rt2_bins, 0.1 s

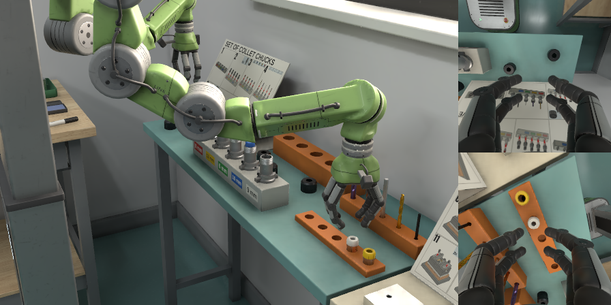R 468 -398 80, 0 1 -100, -93 37 0, 33, tips 18 -24 146, 18 24 146, -18 23 146, -18 -23 146. L 441 422 188, 1 0 -100, 0 100 0, 42, tips 18 29 146, 18 -29 147, -18 -29 146, -18 29 146. Base. Camera -199 -1179 655, 41 83 -39, 89 -45 -1

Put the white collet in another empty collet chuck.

0 128 127 127 128 128 128 189 128 128 128 128 128 128 128 128 128 128 128 128 128 128 128 128 128 128 171 128 128 128 128 128 128 128 128 128 128 128 128 128 128 128
